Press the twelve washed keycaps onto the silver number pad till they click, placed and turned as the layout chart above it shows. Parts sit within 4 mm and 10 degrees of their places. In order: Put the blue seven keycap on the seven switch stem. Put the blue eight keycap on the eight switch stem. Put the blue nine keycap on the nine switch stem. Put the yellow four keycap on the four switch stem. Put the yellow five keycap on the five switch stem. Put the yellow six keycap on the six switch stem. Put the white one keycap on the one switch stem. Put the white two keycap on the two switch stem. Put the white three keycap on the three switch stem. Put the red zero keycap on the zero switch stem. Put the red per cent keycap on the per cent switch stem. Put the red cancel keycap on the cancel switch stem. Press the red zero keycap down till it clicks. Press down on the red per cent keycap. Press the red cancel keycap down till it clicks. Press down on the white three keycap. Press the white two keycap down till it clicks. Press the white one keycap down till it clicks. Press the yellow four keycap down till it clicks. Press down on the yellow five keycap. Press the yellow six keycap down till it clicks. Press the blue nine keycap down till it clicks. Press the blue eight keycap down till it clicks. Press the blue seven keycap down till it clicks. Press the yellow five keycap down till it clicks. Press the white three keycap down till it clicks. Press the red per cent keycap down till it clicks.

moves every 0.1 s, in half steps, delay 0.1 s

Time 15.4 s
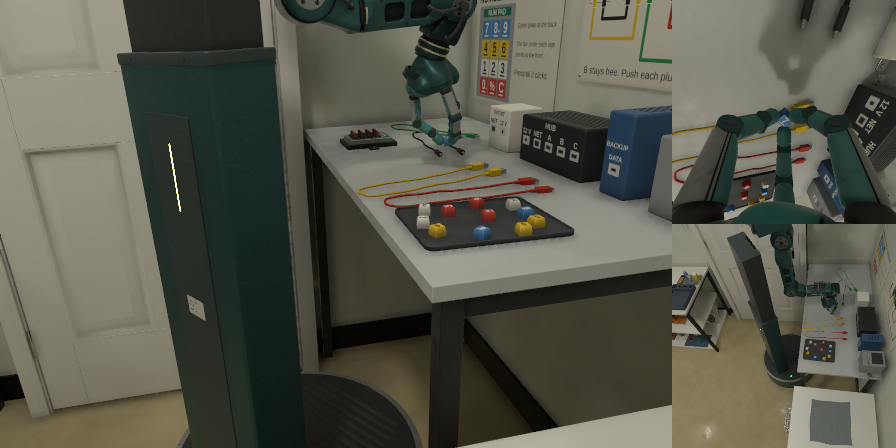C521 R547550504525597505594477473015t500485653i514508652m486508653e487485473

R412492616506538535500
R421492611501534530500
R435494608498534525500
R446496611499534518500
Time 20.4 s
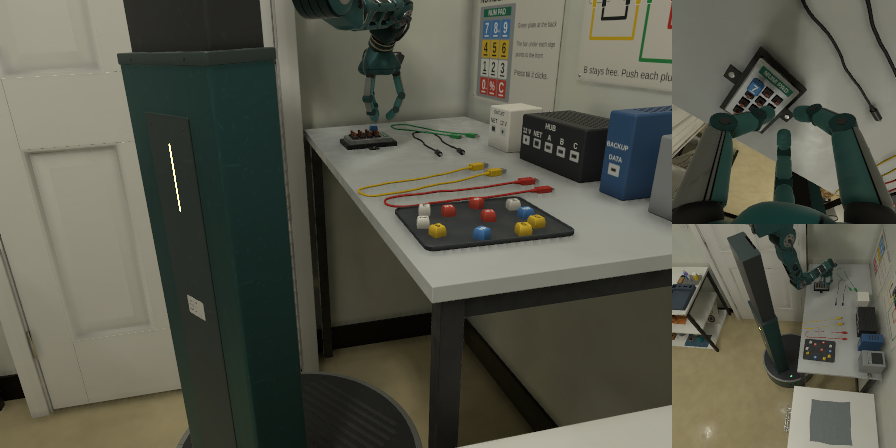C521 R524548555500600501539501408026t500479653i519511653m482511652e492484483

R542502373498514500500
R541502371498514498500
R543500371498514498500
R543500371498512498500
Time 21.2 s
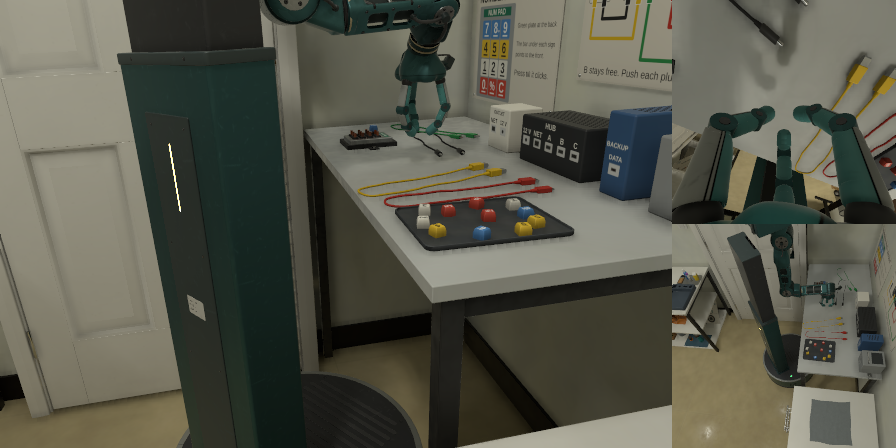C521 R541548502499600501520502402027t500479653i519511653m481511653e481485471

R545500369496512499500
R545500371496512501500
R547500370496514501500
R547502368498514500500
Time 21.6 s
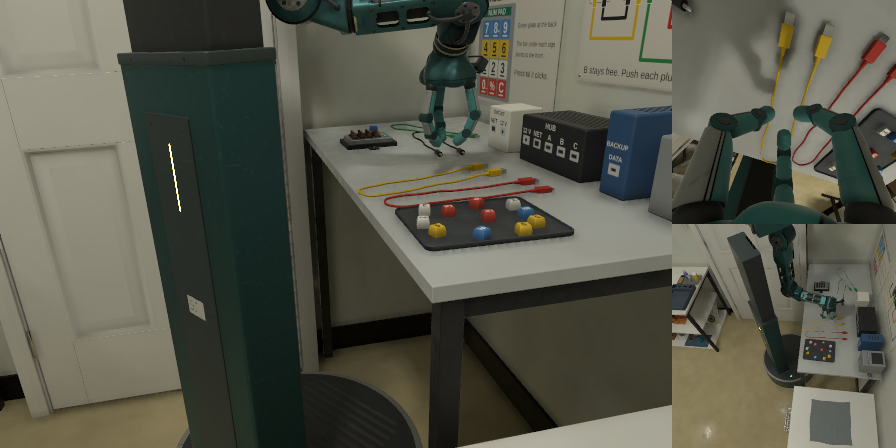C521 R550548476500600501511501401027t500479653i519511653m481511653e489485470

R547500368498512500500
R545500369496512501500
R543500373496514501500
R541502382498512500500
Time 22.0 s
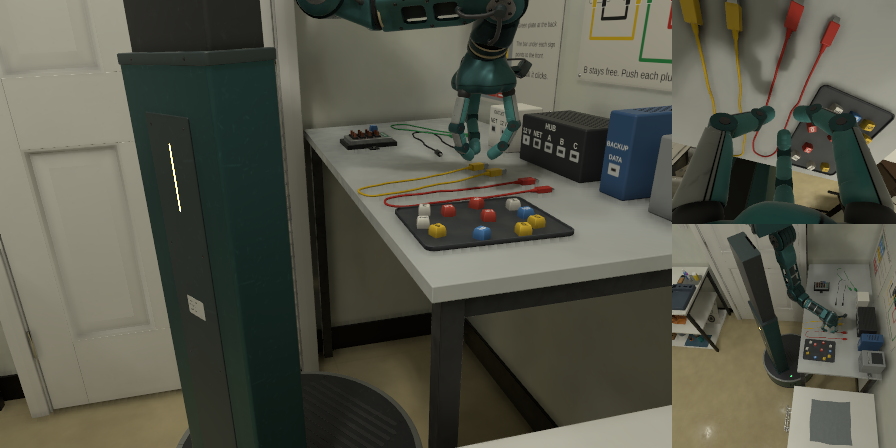C521 R559548449500600501502501400027t500479653i519511653m481511653e503482460

R535508397498510500500
R530516414498508500500
R522530436498508500500
R515538457
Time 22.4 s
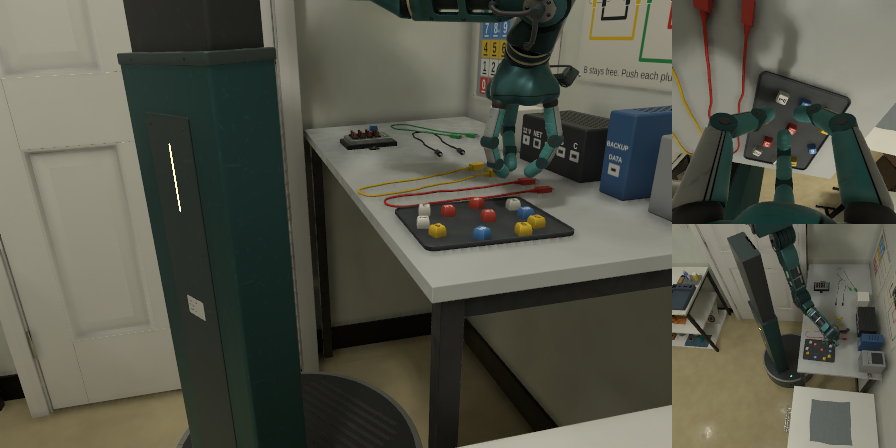C521 R565550429499600501495501400027t500479653i519511653m481511653e514476448

R508532476
R504518487
R501508496
hold
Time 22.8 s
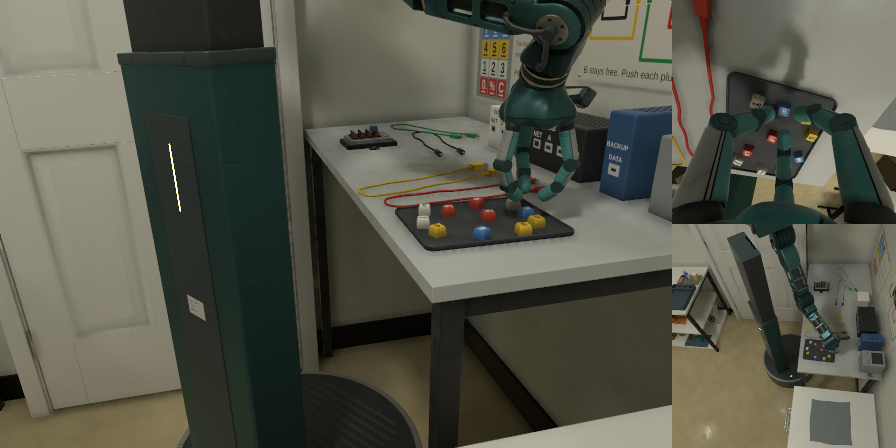C521 R567556424499600500494500400027t500479653i519511653m481511653e518473444

hold
hold
hold
R500514502
R500526502t500504500i497499500m503499500
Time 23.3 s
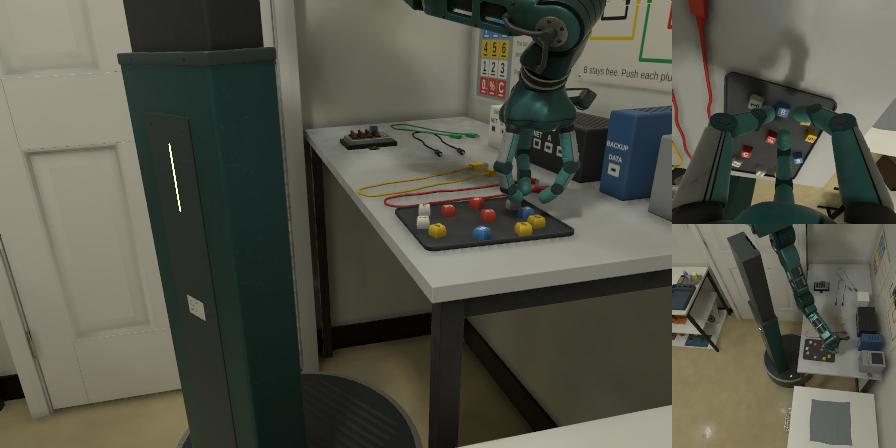C521 R567557424500600500494500400027t500479653i519511653m481511653e519473444

R500528500t500506500i496497500m504497500
R502520498
R500512500t500506500i495497500m505497500
Rt500506500i495497500m505497500
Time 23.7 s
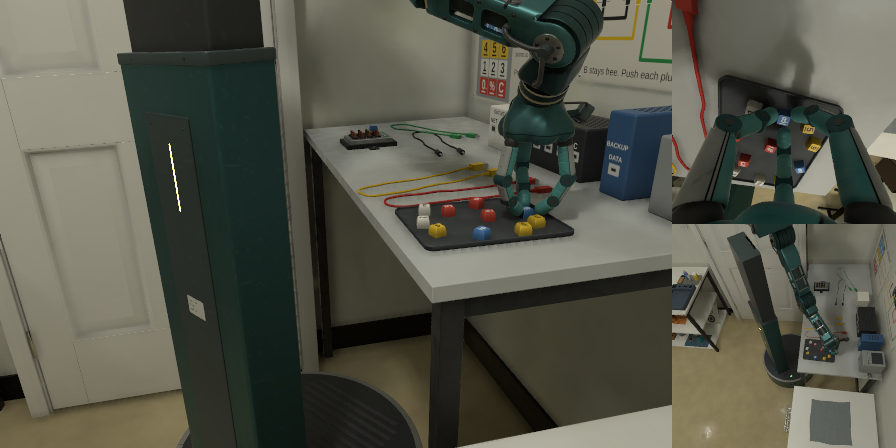C521 R567562424499600500494500400018t500484653i515509653m485509653e521470442

Rt500501500i499500500m501499500
Rt500504497i495497497m505497497
hold
hold
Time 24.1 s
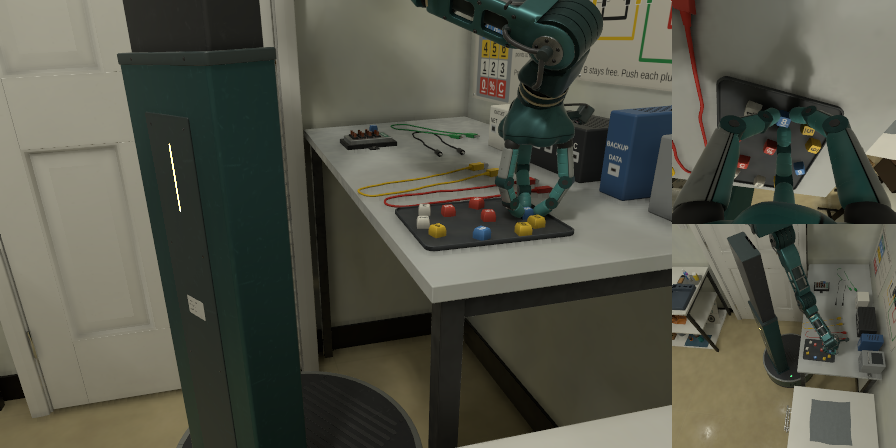C521 R567562425500600500494500400015t500486653i514508653m486508653e521470442

R500484500t500503499i496498498m504498498
R500464500
R498448502
R497446507
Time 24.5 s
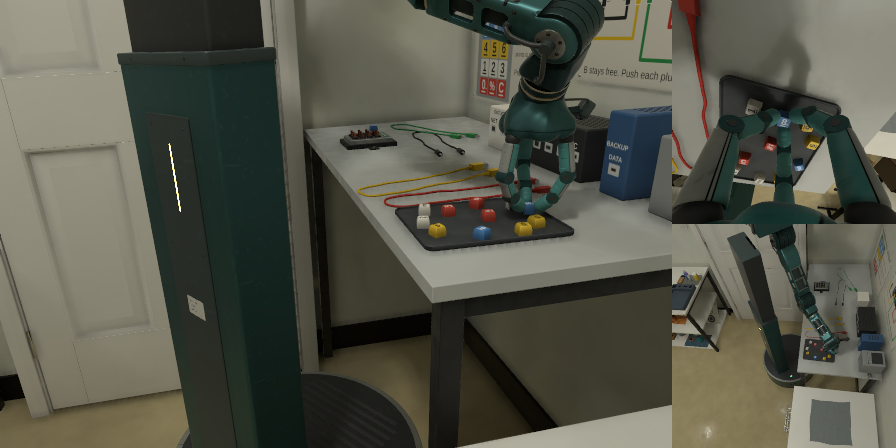C521 R567557424500600500494500400015t500486653i514508653m486508652e518473444

R493452519
R490464534
R481480556500498500500
R474492575
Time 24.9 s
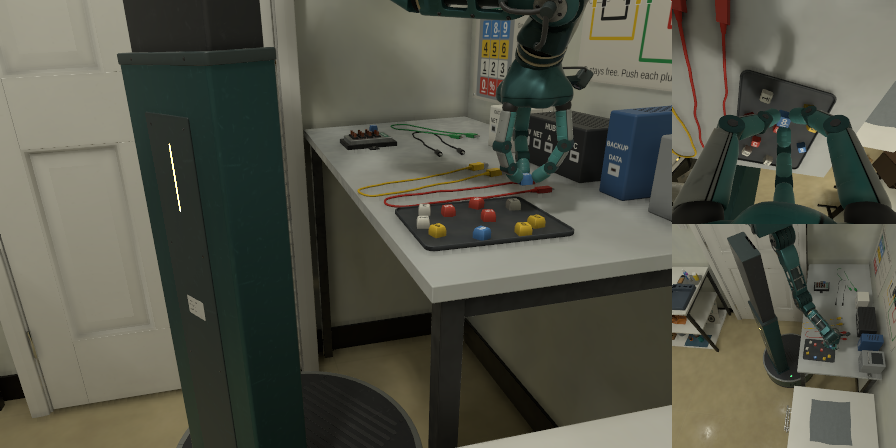C521 R566548429500600500494500400015t500486653i514508653m486508652e511478451

R468500597500498500500
R462500612
R460500622500498500500
R458500627
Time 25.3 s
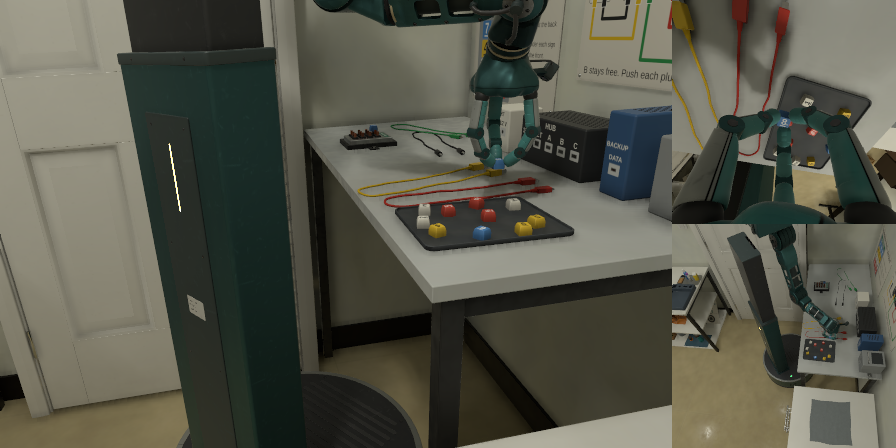C521 R559548450500600499495499400015t500486653i514508653m486508652e498484464

R457502629502498500500
R457500629
R457500629502498500500
R459500629502498500500
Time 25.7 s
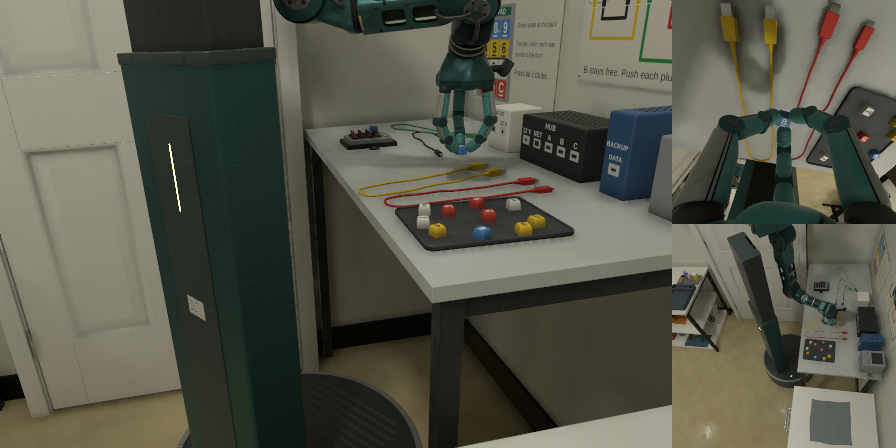C521 R550548476500600499496499400015t500486653i514508653m486508652e483485471

R459502629502498500500
R459500629502498500500
R459500629
R459500629504498499500
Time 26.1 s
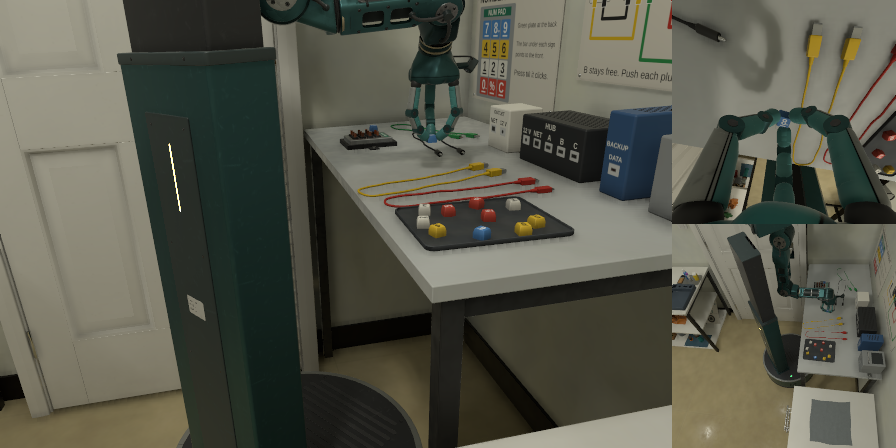C521 R541548502500600499498499400015t500486653i514508653m486508652e477485470

R459502631504498499500
R459502631502498500500
R459500631502498500500
R459500631
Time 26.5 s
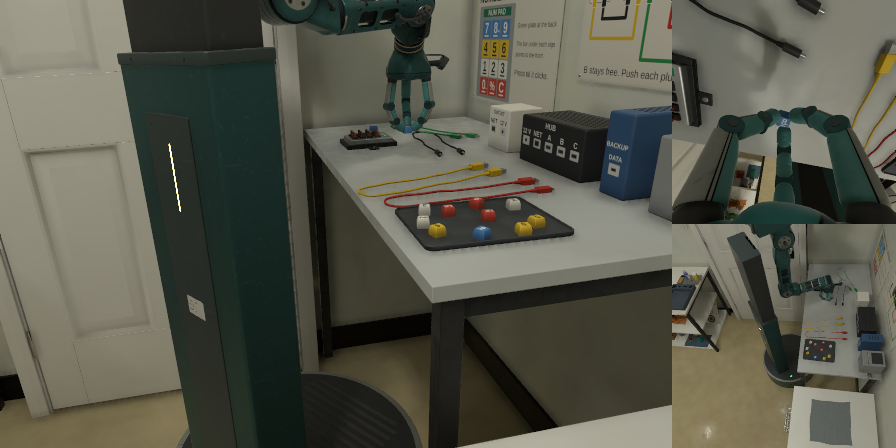C521 R533548529500600499499499400015t500486653i514508653m486508652e483485471

R461500628504498499500
R462500622
R467502607502498500500
R473506592
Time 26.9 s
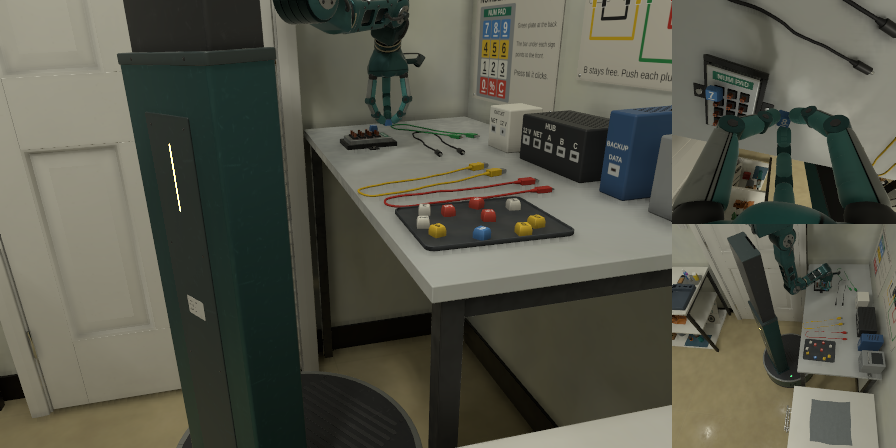C521 R524548554500600500500500400015t500486653i514508653m486508652e490484482

R481512568
R488516547502498502500
R494514525
R496508511
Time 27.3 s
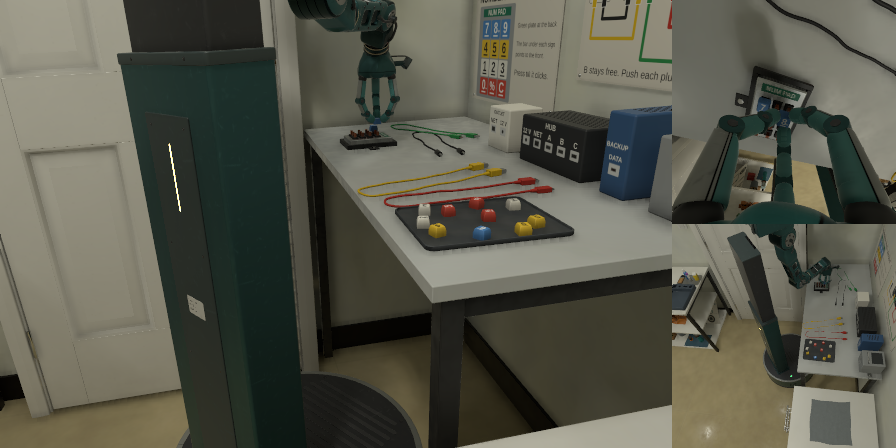C521 R520551567500600500502500400015t500486653i514508653m486508652e493483491

R499504504
R500504500
R500506500
R500508500
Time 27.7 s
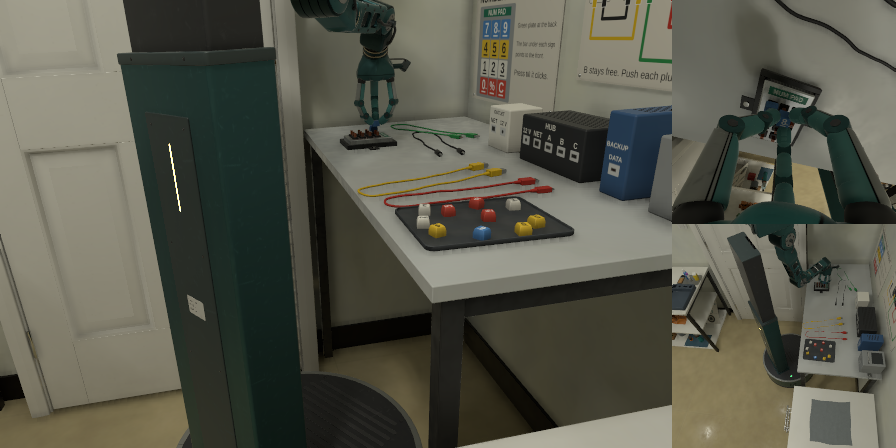C521 R520552568500600500502500400015t500486653i514508653m486508652e493483491

R500506500
R500504500
hold
Ri495498498m505499498
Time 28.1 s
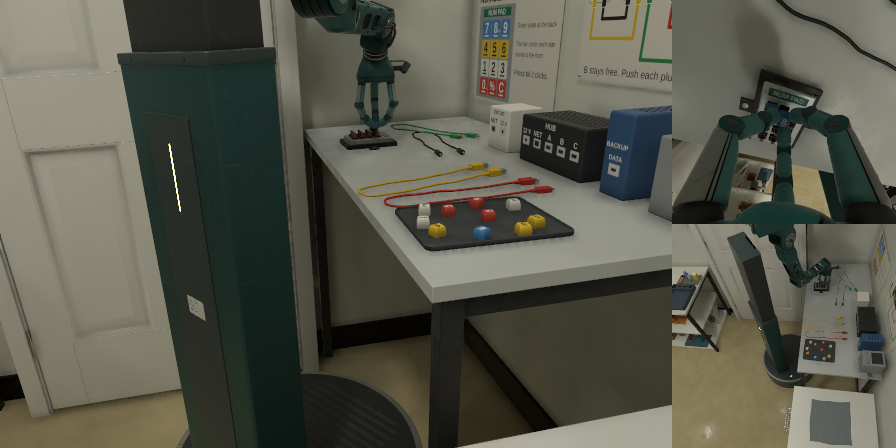C521 R520553568500600500502500400015t500486653i514508653m486508652e493483491

hold
hold
hold
R500502500t500501499i497499499m502499499
R500504500t500499500i499500500m501500500
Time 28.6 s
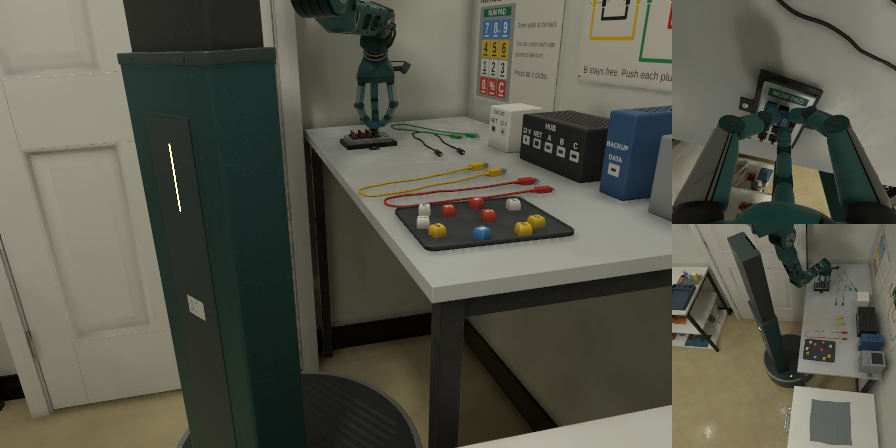C521 R520553568500600500502500400015t500486653i514508653m486508652e493483491

Ri501501500m499500500
Rt500498500i502501500m498501500
Rt500498500i502501500m498501500
Rt500499500i500500499m500500499
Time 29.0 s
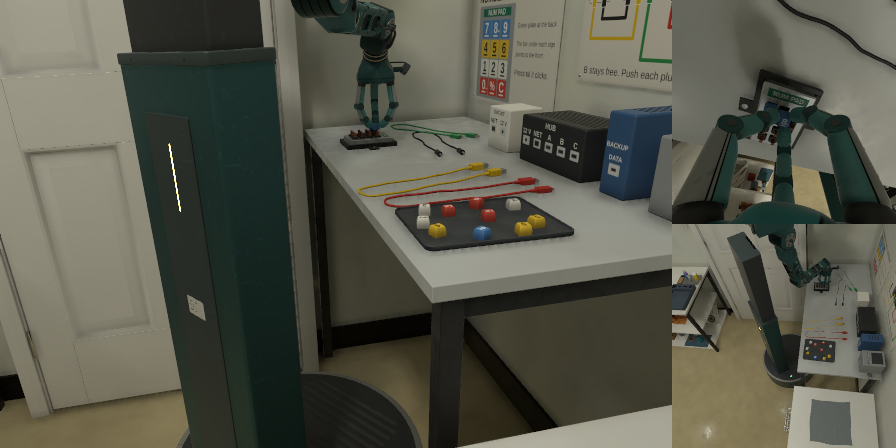C521 R520553568500600500502500400018t500484652i516509653m484509653e493482491

R500494500t500493500i504502500m496502500
R500486498500498500500t500492500i503502500m497502500
R501480494500494500500t500492500
R502478488500490500500t500498500
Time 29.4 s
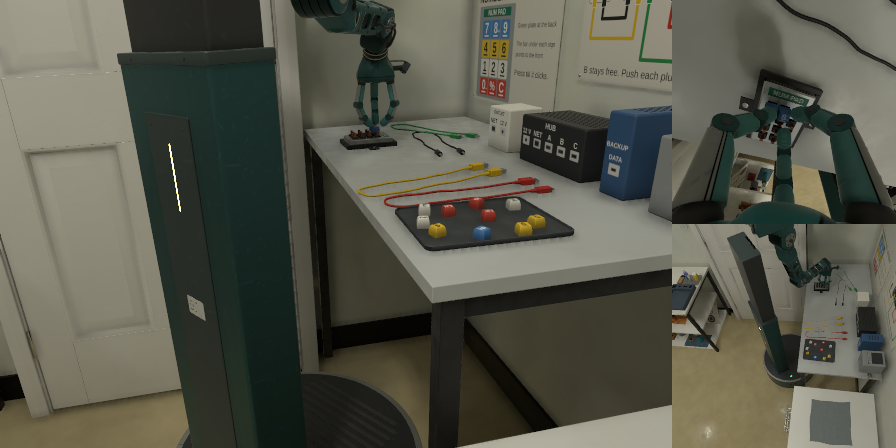C521 R520552567500600500503500400027t500478652i518511653m481511653e492483491

R506480473500480500500t500501500
R507484456498468500500t500502500
R511492435498456500500
R514498416500448500500
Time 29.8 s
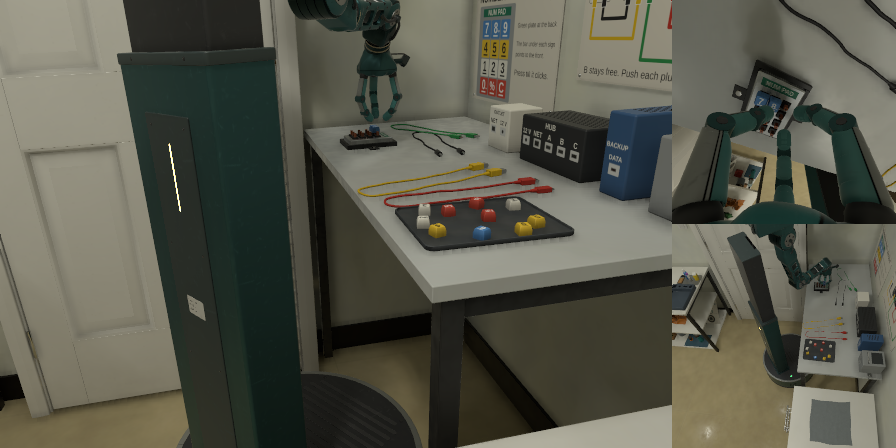C521 R521548561500600500520500402028t500478652i519511653m481511653e492484485

R519500395500442500500
R523500385500440498500
R528500380502440498500
R534502379501442494500
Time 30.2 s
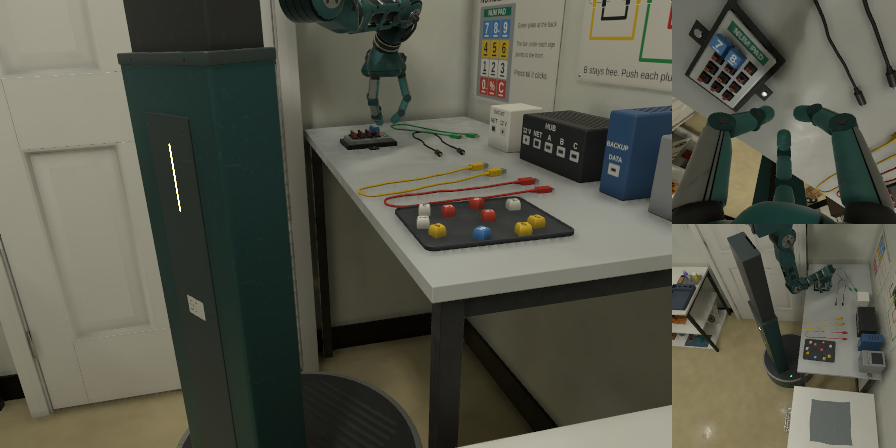C521 R525548539501600501557500418028t500478652i519511653m481511653e488485476

R545504383502444489500
R556506387501448482500
R570508387498450474500
R582510383492448467500
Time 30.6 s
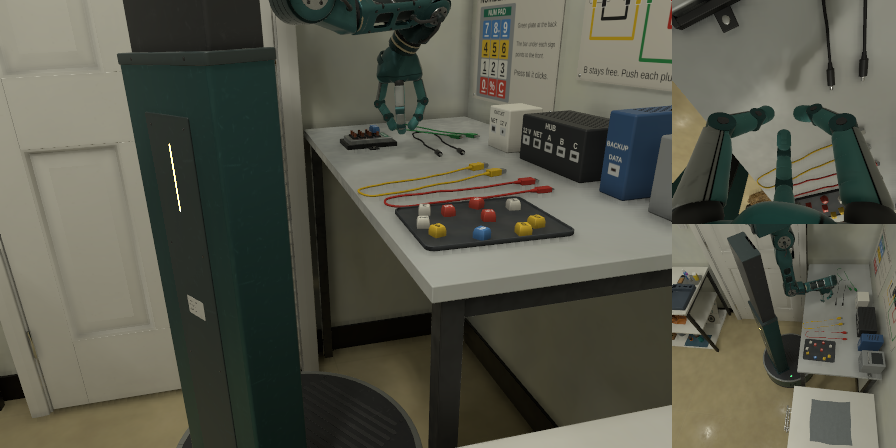C521 R535548516509599506584496446028t500478652i519511653m481511653e486485472

R594510373485442462500
R596510362479434459500
R577506345468424467500
R551502333458418481500
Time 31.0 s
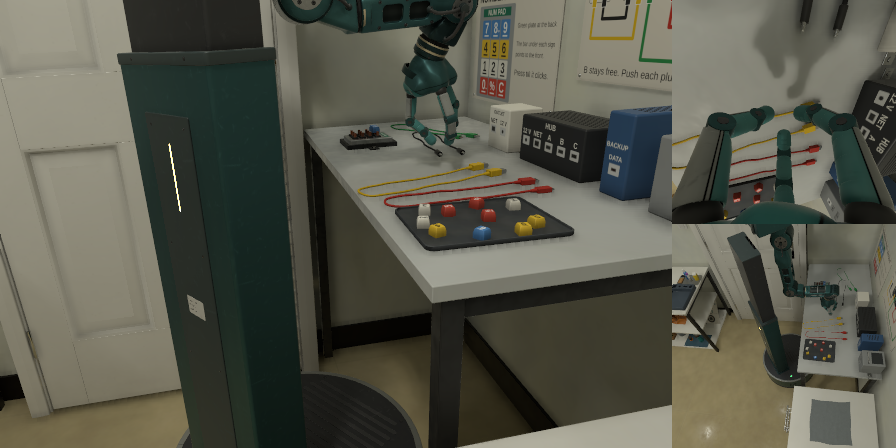C521 R554550489532594507594469487028t500478652i519511653m481511653e487485472

R518498329457422499500
R492496331460432515500
R475494340470452525500
R468492349479470530500
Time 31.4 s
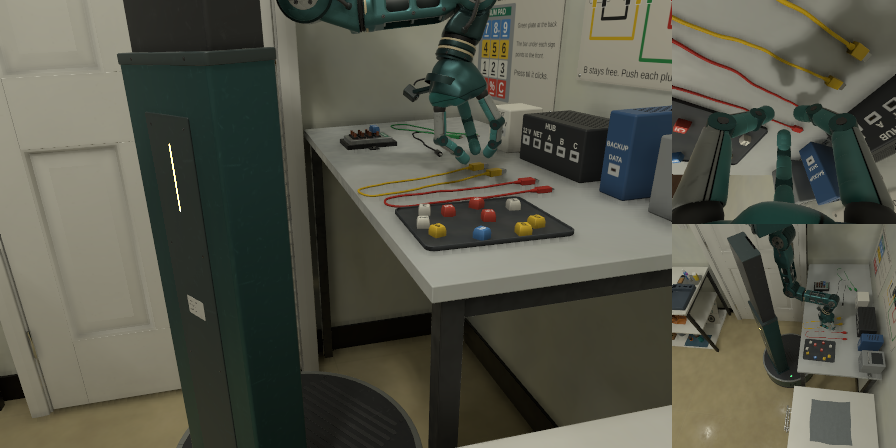C521 R555550455528596501587474542028t500478652i519511653m481511653e490485470

R468494359489490528500
R472494371494502525500
R478494384499508520500
R486496395501510518500
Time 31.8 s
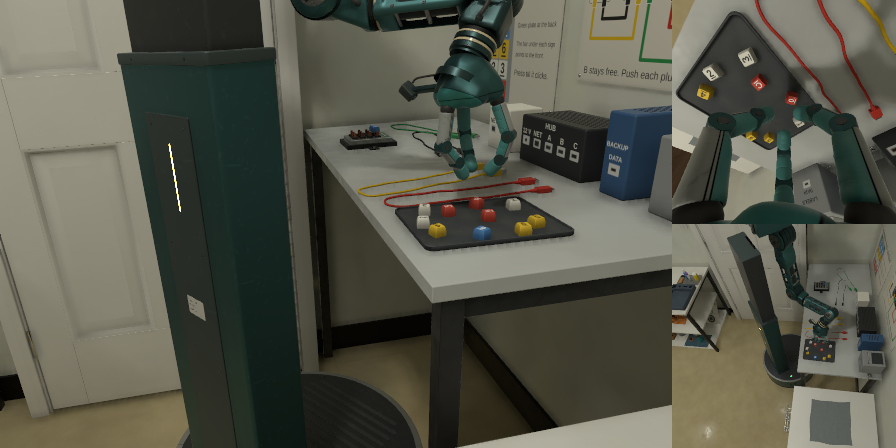C521 R548549428509600498587493549028t500478652i519511653m481511653e499484464

R493504410500508514500
R498514425500506510500
R499528445
R502536461498502502500
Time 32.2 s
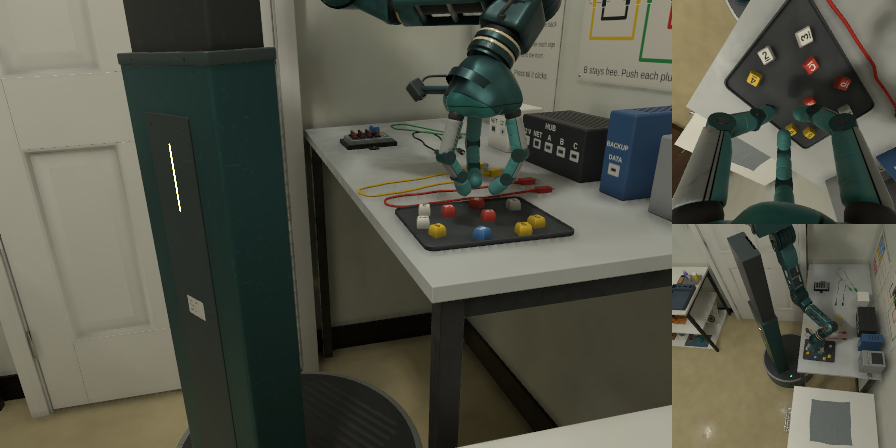C521 R546551411501600501590499544028t500478652i519511653m481511653e508480454

R501532480
R502520489
hold
R502502500500502500500
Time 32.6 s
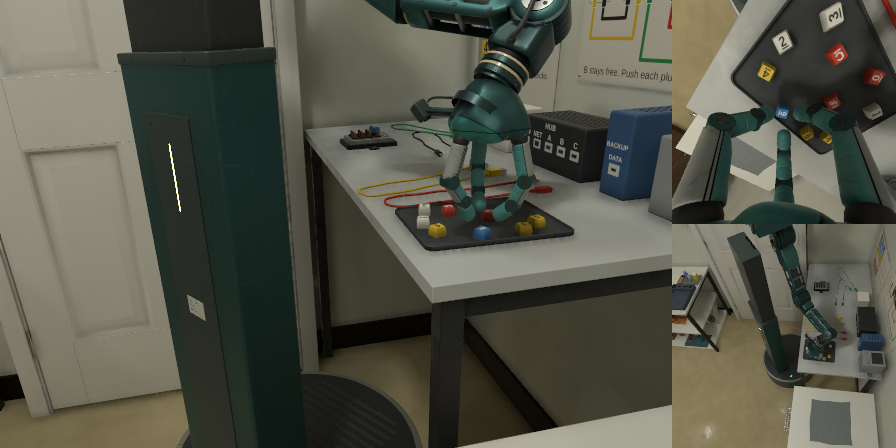C521 R546556407500600500590500544028t500478652i519511653m481511653e511478451

R500500500
hold
hold
hold
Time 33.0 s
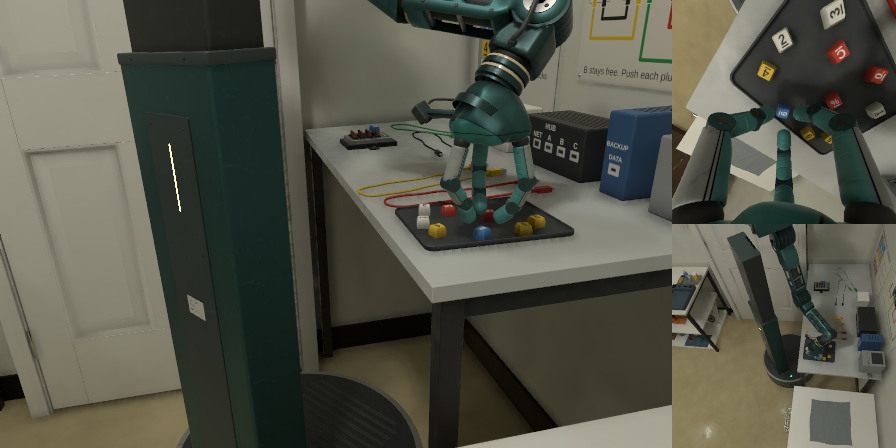C521 R546556407500600500590500543028t500478652i519511653m481511653e511478451

R500514500
R500526500t500503500i497498500m503498500
R500528500t500505500i495497500m505497500
R500520500
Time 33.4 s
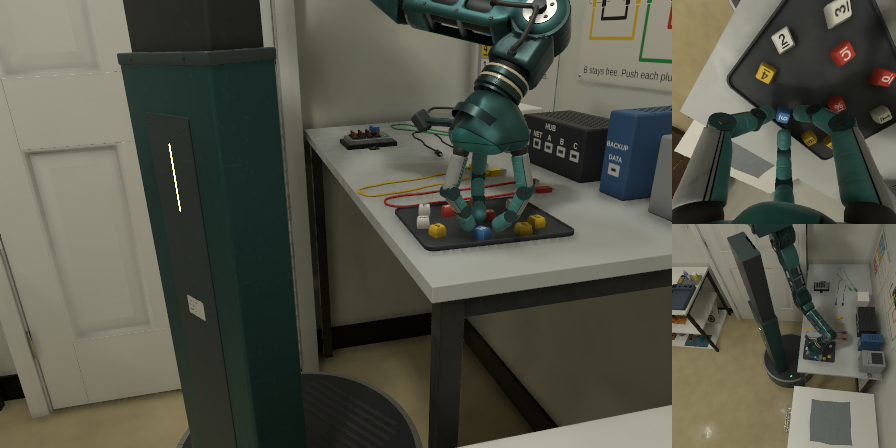C521 R546560407500600500590500543023t500480652i517510653m483510653e513477450

Rt500505500i495497500m505497500
R498504500t500505500i495497500m505497500
Rt500505500i499499499m501500499
Rt500502499i496497498m504498498
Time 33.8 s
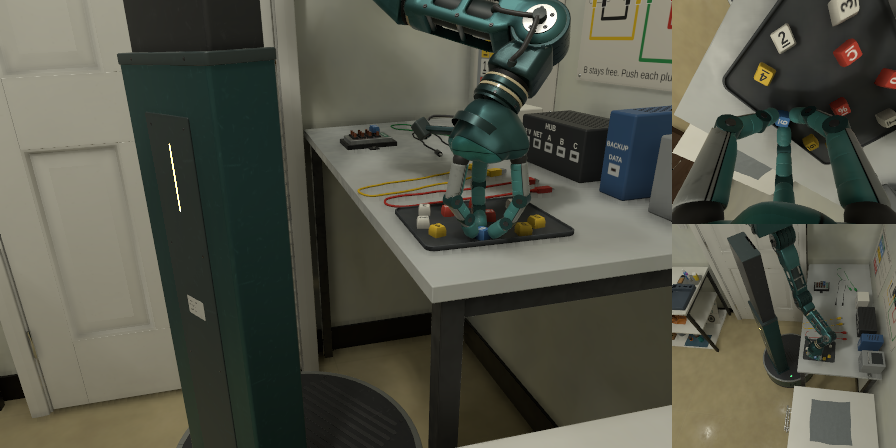C521 R546562407500600500590500543015t500484653i514508654m486508653e513477450

Rt500502498i494497497m506497497
hold
R500498500
R500482500m505498498
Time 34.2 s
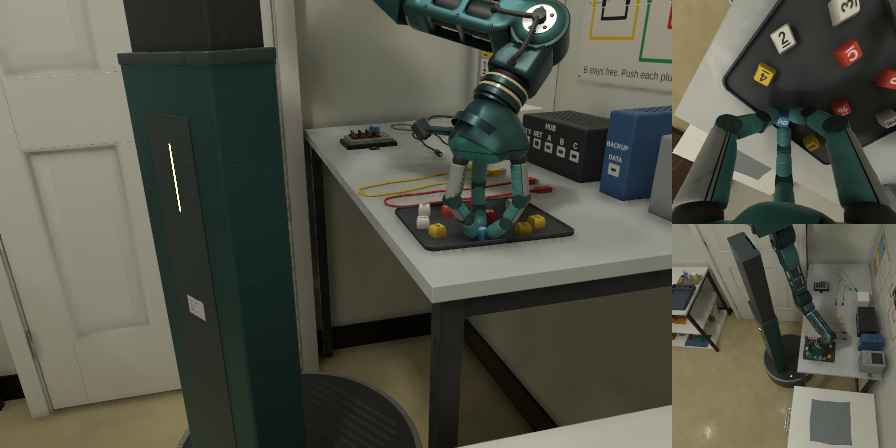C521 R546562407500600500590500543015t500484652i514508653m487508653e513477450

R500466500
R500450502
R499446504
R500452512
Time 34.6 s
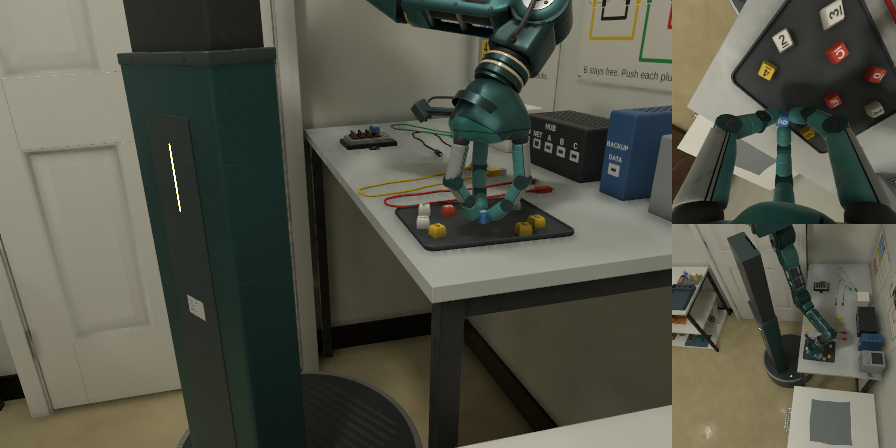C521 R546553407500600500590500543015t500484652i514508653m487508653e510479452

R502464522500502498500
R502482536497502496500
R504496550495500493500
R507502568494500489500
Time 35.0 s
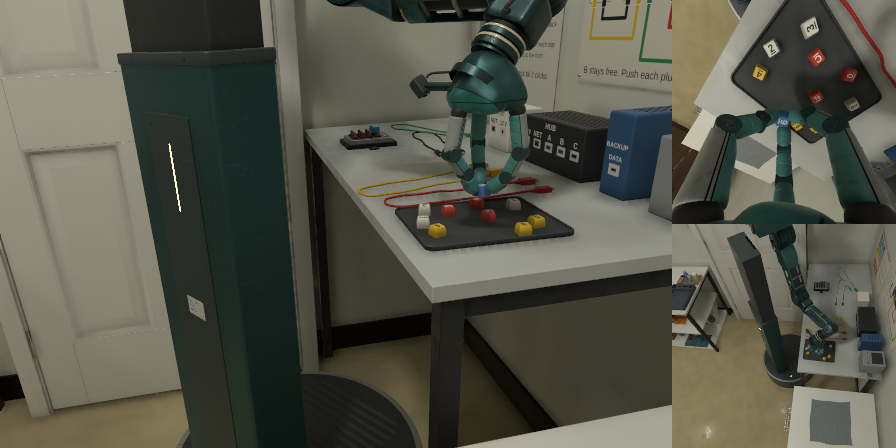C521 R547548414503600498590498543015t500484652i514508653m487508653e506481457

R514504581495500485500
R520506596497500482500
R526506605498500478500
R532506616502502473500
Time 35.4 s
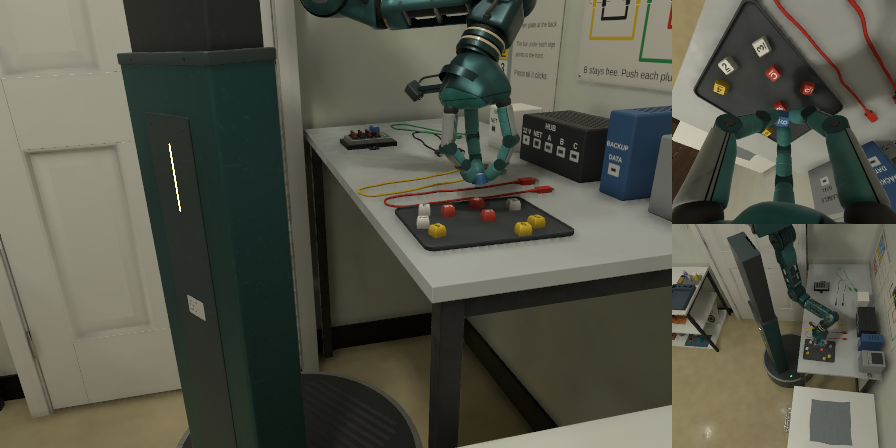C521 R551549433515599494590489543015t500484652i514508653m487508653e497484466

R533506626506506473500
R530506639512510474500
R523504650518514477500
R512502658523518482500
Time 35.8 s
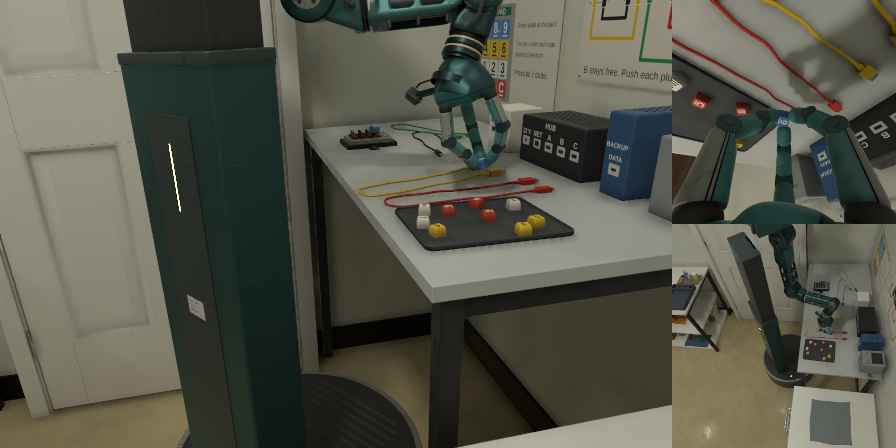C521 R558550461532595498589470536015t500484652i514508653m487508653e489485471

R501502664528522487500
R486502669530524497500
R469500667529526505500
R456498660525524514500
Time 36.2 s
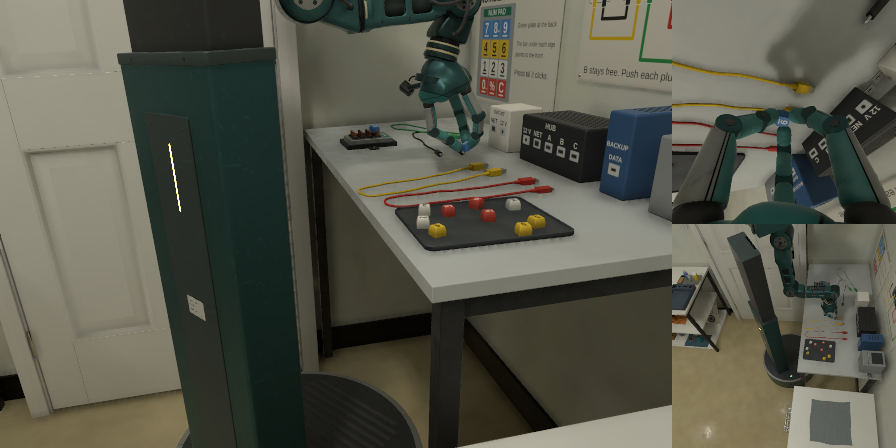C521 R555550495537593508592462514015t500484652i514508653m487508653e487485473

R444498651522522521500
R436496641515516526500
R430496627507512529500
R430496615501508528500
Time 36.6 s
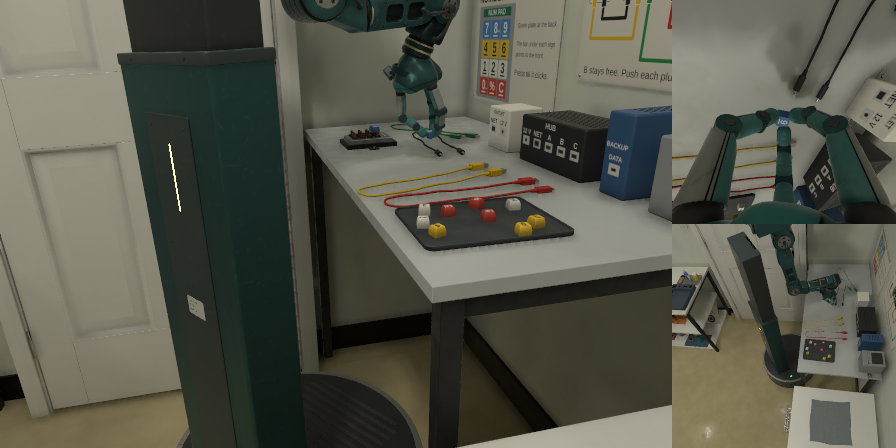C521 R542550523523596512597477499015t500484652i514508653m487508653e493485478

R433496607496506527500
R440494599492504524500
R445492594490502522500
R454494589491500518500
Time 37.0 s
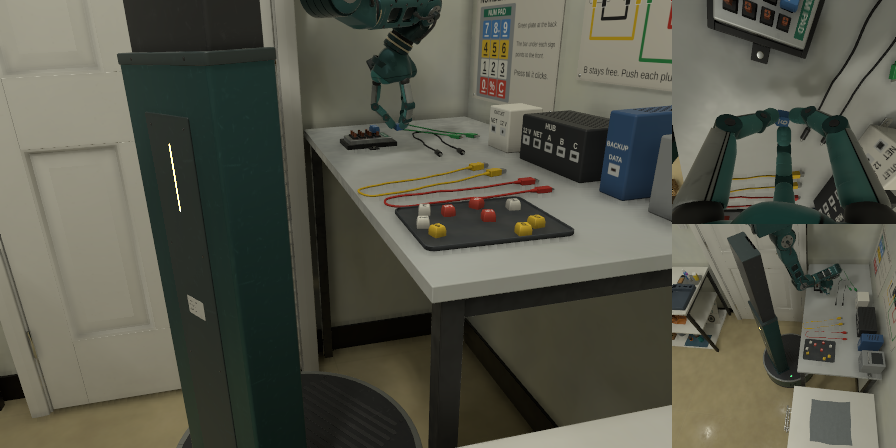C521 R529549544507600506600493497015t500484652i514508653m487508653e499482490

R463494583492500513500
R474498571493502509500
R480504560497502505500
R487510545498502502500
